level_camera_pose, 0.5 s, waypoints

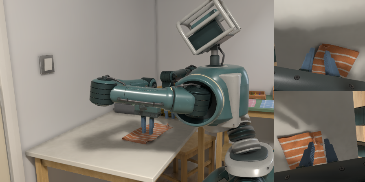R 159 394 1339, 5 100 -2, 86 -5 -51, 25. L 34 395 1126, -3 100 1, -86 -3 51, 25. Base. Camera 1237, -1 19 98, 100 4 0
R540598585505600498586495449025 L508599531497600501414497551025 B500500500

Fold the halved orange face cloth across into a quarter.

R538598585504600499592496460027 L506595528497600501417497556031
